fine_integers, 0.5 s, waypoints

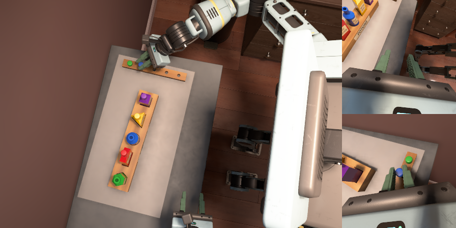R 641 -254 68, 63 35 -69, 49 -87 0, 18. L 372 181 190, 5 -70 -71, -100 -8 1, 42. Base. Camera 453 90 1076, 4 -17 -98, -98 -19 -1
64071,-25364,6806,-26331,-6963,-11227,1839,37211,18098,18957,18429,-16935,7516,4222,0,0,0

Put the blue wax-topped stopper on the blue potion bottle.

62123,-14602,15123,-26267,-6901,-11186,4,37199,18115,18979,18427,-16936,7521,4222,18,1,0
